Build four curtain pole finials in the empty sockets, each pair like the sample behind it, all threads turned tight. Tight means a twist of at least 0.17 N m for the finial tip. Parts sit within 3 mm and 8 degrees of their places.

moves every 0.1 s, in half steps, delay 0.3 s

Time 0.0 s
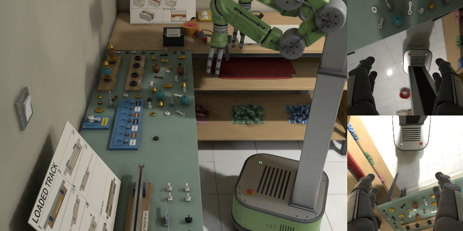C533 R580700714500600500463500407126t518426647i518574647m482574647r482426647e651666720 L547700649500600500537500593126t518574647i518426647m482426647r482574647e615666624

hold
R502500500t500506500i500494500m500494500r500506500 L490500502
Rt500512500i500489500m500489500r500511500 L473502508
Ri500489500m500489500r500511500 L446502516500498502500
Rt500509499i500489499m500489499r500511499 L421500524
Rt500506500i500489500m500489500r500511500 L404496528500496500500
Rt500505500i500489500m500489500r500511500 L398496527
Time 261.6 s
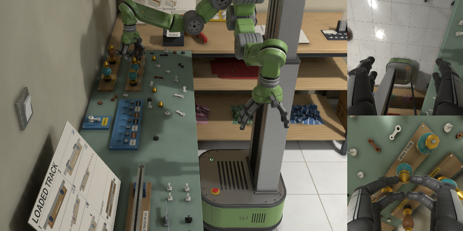C533 R449727718499600500410499456018t518482631i518516631m482510629r482491629e524686728 L577701542500600500400500493126t518574647i518426647m482426647r482574647e571664615

R508504502500530500500t500499500i500501500m500499500
Ri500502500m500500499
Rt500497500i500503500m500502499r500498500
Rt500497500m500503500r500497500
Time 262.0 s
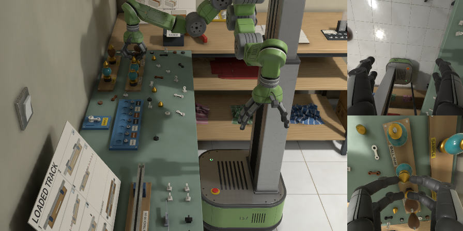C533 R452727719499600500402499521018t518482631i518516631m482511630r482490630e526687728 L577701542500600500400500493126t518574647i518426647m482426647r482574647e571664615

Rt500494500i500506500m500508500r500492500
R502498502t500496500i500506500m500510501r500489501
Rt500499500i500504500
Ri500501500
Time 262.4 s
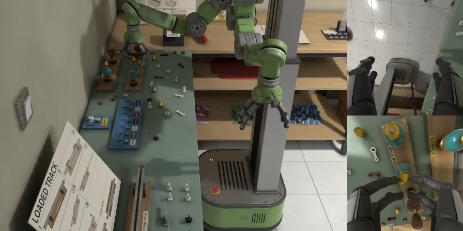C533 R452728719499600500402499521023t518479631i518519631m482512629r482488629e526687728 L577701542500600500400500493126t518574647i518426647m482426647r482574647e571664615

hold
hold
R502500502500492500500
R496500502500452500500
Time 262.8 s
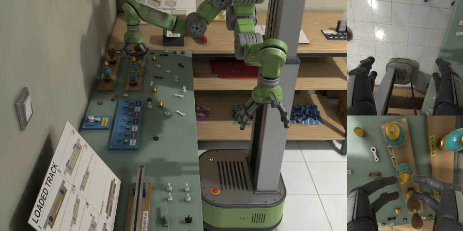C533 R452728719499600500402499521030t518477631i518523631m482521630r482479630e526687728 L577701542500600500400500493126t518574647i518426647m482426647r482574647e571663615

R488498500500406500500
R484498498500380500500
R484498494500376500500
R486498490500376500500
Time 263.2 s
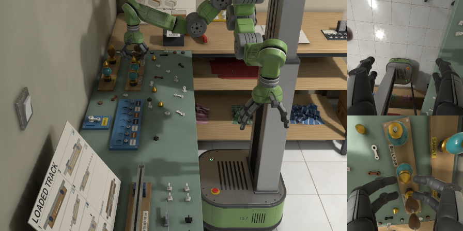C533 R452728719499600500400499499030t518477631i518523631m482522630r482478630e525686728 L577701542500600500400500493126t518574647i518426647m482426647r482574647e571664615

R488498488500374500500
R492498486500374500500
R498498484498376500500
R502498482498376500500
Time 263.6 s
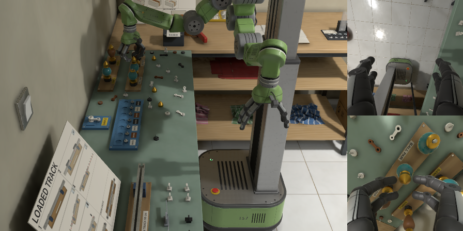C533 R448728717500600500438500421030t518477631i518523631m482522630r482478630e522683727 L577701542500600500400500493126t518574647i518426647m482426647r482574647e571664615

R506500484500376502500
R510500484500376502500
R512500486500376500500
R516498490500376500500
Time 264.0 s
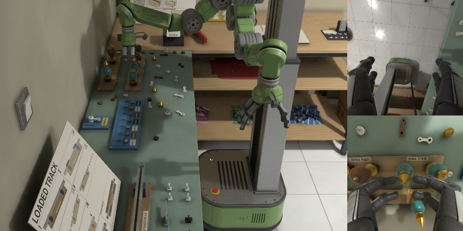C533 R447728713501600499524499403030t518477631i518523631m482522630r482478630e522682725 L577701542500600500400500493126t518574647i518426647m482426647r482574647e571664615

R518498494500376500500
R520500496500376500500
R520500500500376500500
R520500504500376500500
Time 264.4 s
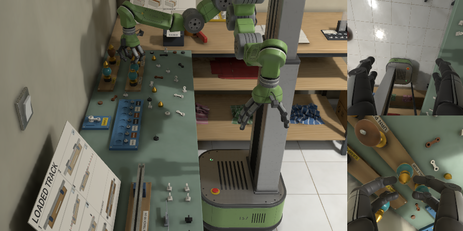C533 R450728711501600500591499458030t518477631i518523631m482522630r482478630e524681725 L577701542500600500400500493126t518574647i518426647m482426647r482574647e571664615

R520498510500374500500
R518498514500374500500
R514498516500376500500
R510500518500376500500
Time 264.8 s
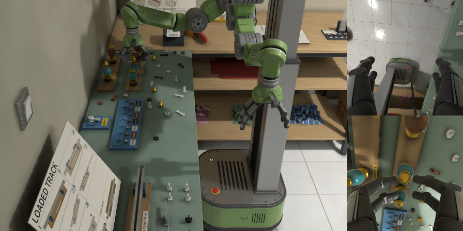C533 R454728711500600501590499545030t518477631i518523631m482522630r482478630e528680725 L577701542500600500400500493126t518574647i518426647m482426647r482574647e571664615

R508500518500384500500
R504500512500426500500
R502498506500470500500
hold
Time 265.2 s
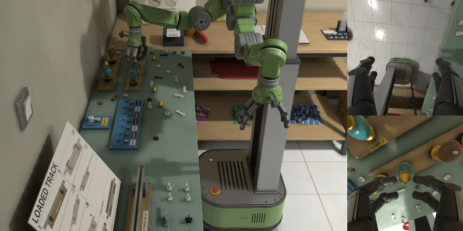C533 R456728714500600501521499598030t518477631i518523631m482522630r482478630e531678726 L577701542500600500400500493126t518574647i518426647m482426647r482574647e571664615

hold
R502500502
hold
Rt500507500i500495500m500496501r500505501
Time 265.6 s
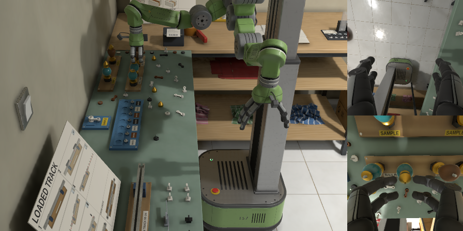C533 R456728715500600501498499600030t518477631i518523631m482522630r482478630e531678727 L577701542500600500400500493126t518574647i518426647m482426647r482574647e571664615

hold
Ri500495500m500495500r500505500
Rt500498500i500495500m500495500r500505500
Rt500499499i500497499m500498499r500503499
Rt500502498i500494497m500495497r500506497
Rt500506496i500491494m500492495r500508495
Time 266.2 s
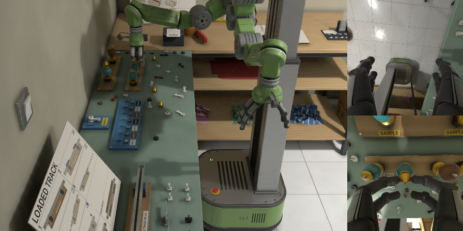C533 R456728715500600501498499600020t518483631i518519631m482518631r482483631e531678727 L577701542500600500400500493126t518574647i518426647m482426647r482574647e571664615

Ri500491494r500508495
R502498496500528500500t500507497i500489495m500493497r500507497
R500498488500576500500
R496498484500610500500t501508498m500497500
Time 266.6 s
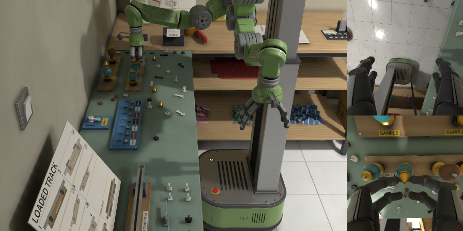C533 R456728715500600501499499600018t518483630i518516630m482511627r482490628e531678727 L577701542500600500400500493126t518574647i518426647m482426647r482574647e571664615

R492498486500622500500
R490500488500624500500t500507497i500490495m500499500r500500501
R486500490500624500500t500505497i500492496m500501501r500499501
R484500494500626500500t500504498i500493497m500503502r500497502
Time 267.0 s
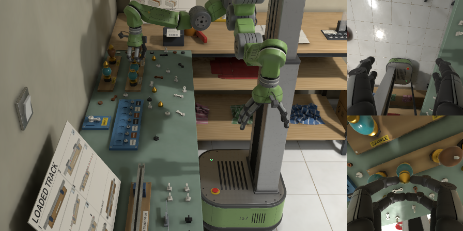C533 R456728713500600501543499590017t518483630i518516630m482507626r482494626e530679726 L577701542500600500400500493126t518574647i518426647m482426647r482574647e571664615

R484500500500624500500t500502499i500495498m500504502r500496502
R484500504500624500500i500496499m500504502r500496502
R484500508500626500500t500502499m500504501r500496501
R484500512500626500500t500502499i500497499
